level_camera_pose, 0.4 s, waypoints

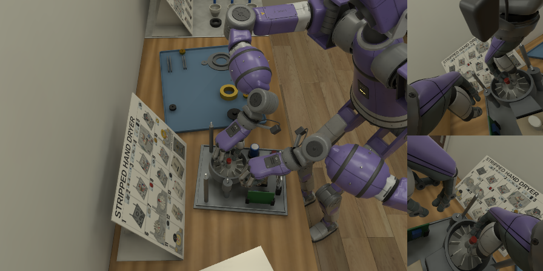R 67 924 651, -1 100 -4, -91 -3 -42, 22, tips 15 28 125, 23 66 125, 7 66 126, -10 40 63. L 126 894 552, -26 97 -2, 96 26 11, 12, tips 15 -33 124, 23 -60 125, 6 -60 126, -10 -40 66. Base. Camera 1027, -1 78 63, 100 1 0
R517731413499600496409497458022t500500500i500500500m500500500r500500500 L531723388474597498596526511012t500500500i500500500m500500500r500500500 B500500500

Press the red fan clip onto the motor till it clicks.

R517728413499600500409499459022r500500502 Li500500501m500501499
